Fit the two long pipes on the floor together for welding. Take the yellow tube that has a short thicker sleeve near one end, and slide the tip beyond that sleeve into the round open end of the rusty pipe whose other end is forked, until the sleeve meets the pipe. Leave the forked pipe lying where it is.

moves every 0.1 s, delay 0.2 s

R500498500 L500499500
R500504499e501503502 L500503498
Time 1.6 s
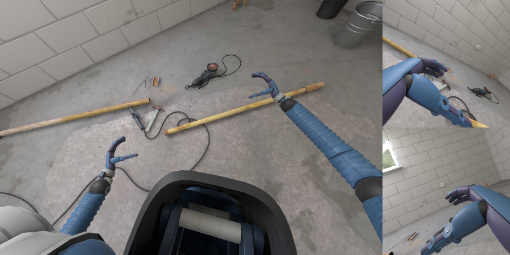C564 R577672393406518530521462590116t515473639i523611642m506611642r489611637e638634244 L395676306570524567569502428116t515527639i523389642m506389642r489389637e364615143

R500515497499500500500e505509502 L500511497499500500500e493504503
R499524496e509517502 L499519497e490508505
R500522498e511520503 L500520499e491512506
R500512501e512517505 L500515501e493513505
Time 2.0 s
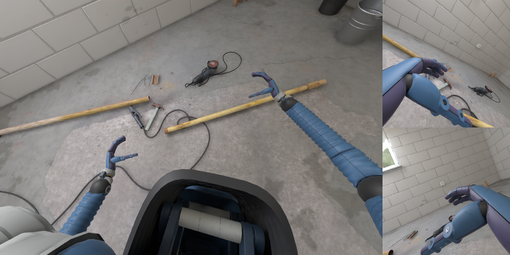C566 R576673390406518530521463590116t515473639i523611642m506611642r489612637e640632242 L394676302570525567569501428116t515527639i523389642m506389642r489389637e362610142

R501499503501500500500e510507506 L501506503501500500500e493509506
R501492503502500500500e506498506 L501498503502500500500e495504505
Re501496505
L500499499500500500500
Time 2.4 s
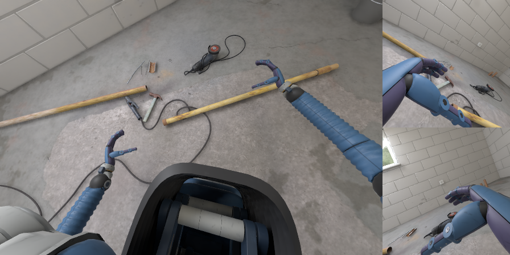C569 R574665387406518529521462590116t515473639i523611642m506611642r489612637e644626240 L393670298569524568569502428116t515527639i523389642m506389642r489389637e359604138

R500502499
hold
R502499500500500499500t500503501i500497500m500497500r500497500 L503500502t500497501i500503500m500503500r500503500
R504499501500499498500t500504502i500495500m500495500r500495500 L511501507499501501500t500494502i500507500m500507500r500507500
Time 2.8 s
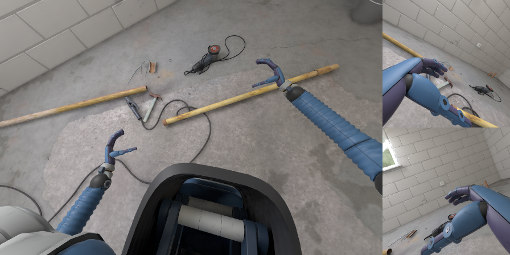C569 R575666387406518529521461590116t515473639i523611642m506611642r489612637e644626241 L393671298569524568569502428116t515527639i523389642m506389642r489389637e358604138

R508499502499499496500i500495500m500495500r500495500 L521502513498502503500t500491502i500510500m500510500r500510500
R511499503499498494500t500504502i500499500m500499500r500497500 L529504518498502505500t500490501i500510500m500511500r500510500
R514500503500497493500t500502501i500499500m500498500 L535505521498503506500t500491502i500510500m500510500r500510500
R515500504500497492500m500499500 L540506524497503507500t500494503i500510500m500510500r500510500
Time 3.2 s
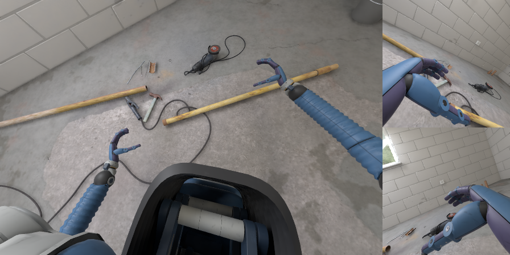C569 R578667388407523527517461591114t515477640i523606642m506606642r490606637e646622242 L401672303570528566568503427103t515517641i523399642m506399642r490399637e365613140

R516501504499497490500 L543506527496504508500t500495500i500505500m500505500r500505500
R517501505499497489500 L545507528495504508500t500494500i500501500m501500500r500504500
R516501505499496489500 L544507527495504509500t500490501i500504500m500501500
R515502505499496489500 L544507527496505509500t499502500i500501500r500501500
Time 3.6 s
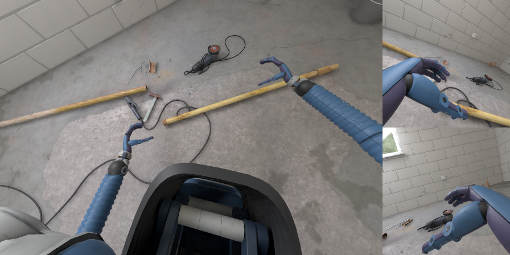C569 R585668390410536523508460591112t515479641i523605642m506605642r490606637e650615247 L419676314570539560563506423086t515509643i523408642m506408642r490407637e382632146

R515502505500496488500 L544507527496505509500t500500497i500502500m500503500r500501500
R515503504500496488500 L544508527495505510500t500493501i500505500m500503500
R514503504499496488500 L544508527495505510500t500500498i500501500m500501500
R514503504499496487500 L544508528495505510500t500500499i500501500m500501500e527527537
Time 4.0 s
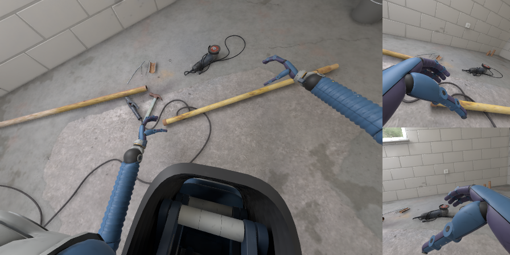C569 R591671392415550517496461592112t515478641i523605642m506605642r490606637e653607252 L438681325567553552557509418082t515507643i523411642m506410642r490409637e400648157

R514504505499495487500 L544509528495505509500i500497500m500499500e509522542
R513505505499495487500 L544509527495505509500e495519547
R511506504499496488500 L544510527495505510500e488516551
R512507503499496488500 L544510527495505510500e483514557
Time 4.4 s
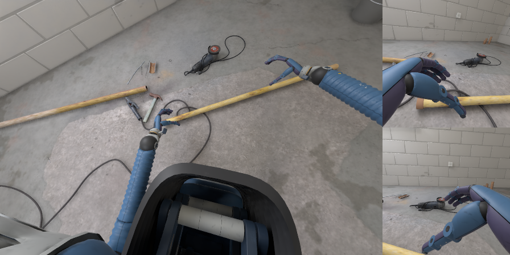C569 R598675393425565511482464592112t515478641i523605642m506605642r490606637e654599258 L457686337562565543549511413082t515507642i523411642m506410642r490409637e406658174

R510507504499496488500 L544511527495505509500e489513559
R509510503499496488500 L543513527495505509500e507514554
R509510503500496488500 L543512527496505509500e513513553
R508509503500496488500 L544512527496505509500e509509556
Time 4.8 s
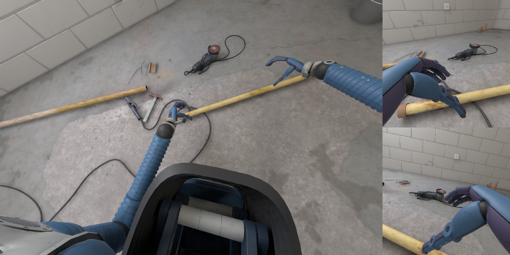C569 R603680394437577506471469591112t515478641i523605642m506605642r490606637e654593263 L476693348555577534541511409083t515507642i523410642m506410642r490409637e404664197

R506512502499496489500 L542515526496504509500e516508553
R504511502499496490500 L542516526496504508500e518506553
R504514501499497490500 L542520525496504507500e514503554
R504513502500497490500 L541522525496504507500e512499556
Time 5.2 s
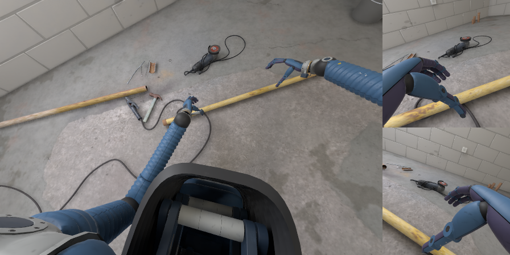C569 R606687395449586502461476589112t515478641i523605642m506605642r490606637e652590268 L494700359546585526534510407083t515507642i523410642m506410642r490409637e410667220

R502512501500498492500 L537524522497503505500e512497550
R500513500500499495500 L530526518498502503500e514498537
R501512500 L522527513e508497529
R500508500 L513523508e502497521
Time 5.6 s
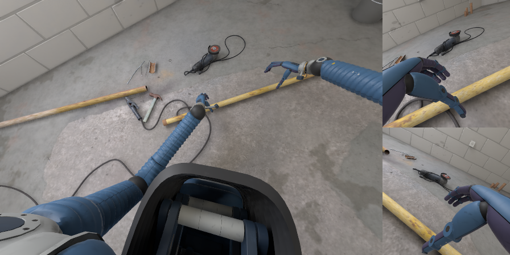C569 R608694396459591500456480588112t515478641i523605642m506605642r490606637e649590271 L510712368540590520529509405083t515507642i523410642m506410642r490409637e416667240

R500503500 L505516504e501498511
R499501499 L502508500
hold
hold
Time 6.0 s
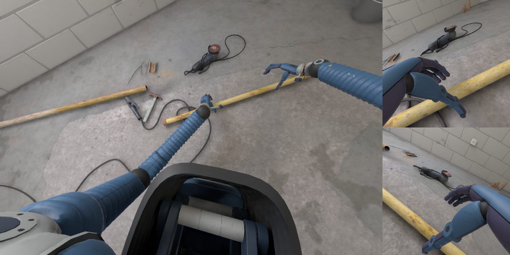C569 R608697396459591500456481588112t515478641i523605642m506605642r490606637e648591271 L513720370540590520529508405083t515507642i523410642m506410642r490409637e416666245

hold
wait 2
R499496500 L499497500
R499495500
hold
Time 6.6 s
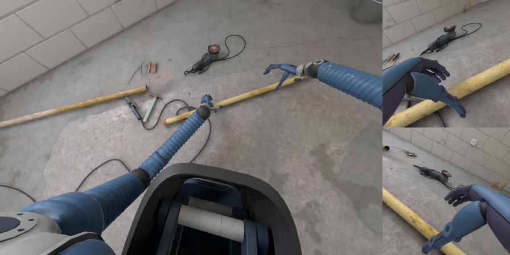C569 R608696396459591500456481588112t515478641i523605642m506605642r490606637e648591271 L513719370540590520529508405083t515507642i523410642m506410642r490409637e416666245

L500498500
hold
hold
L501503501
L502511503
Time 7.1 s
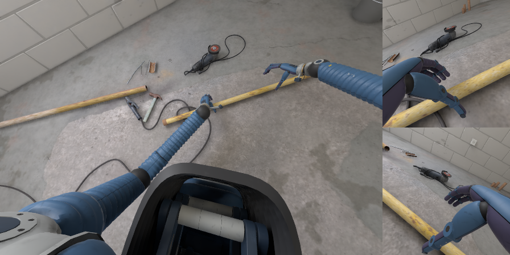C569 R608696396459591500456481588112t515478641i523605642m506605642r490606637e648591271 L513719370540590520529508405083t515507642i523410642m506410642r490409637e416666245

L503519504e508500506
L503524504e500497515
L502524503e498496516
L500520503e503498509
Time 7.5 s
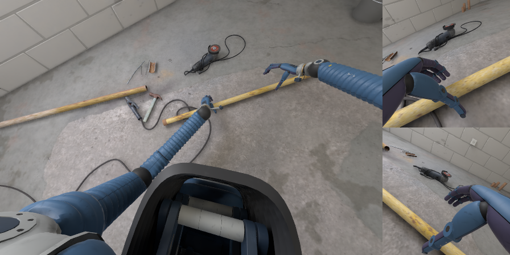C569 R608696396459591500456481588112t515478641i523605642m506605642r490606637e648591271 L515727372540590520529508405083t515507642i523410642m506410642r490409637e417665248

L501513501e506500504
L500509500
L500504500
hold
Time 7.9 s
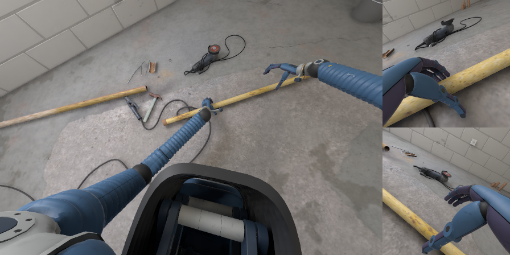C569 R608696396459591500456481588112t515478641i523605642m506605642r490606637e648591271 L515734373540590520529508405083t515507642i523410642m506410642r490409637e418665250

hold
L500498499
hold
hold
Lt500488502i500505500m500506500r500505500
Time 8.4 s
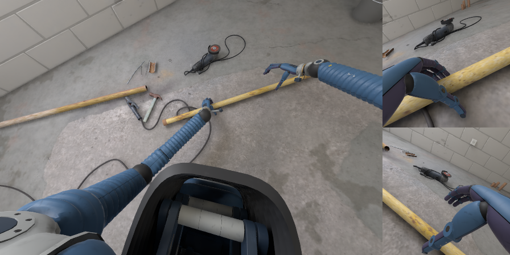C569 R608696396459591500456481588112t515478641i523605642m506605642r490606637e648591271 L515735372540590520529508405083t515507642i523410642m506410642r490409637e418665250

Lt499477503
Lt498470504
Lt502456501
Lt505456497r500501500
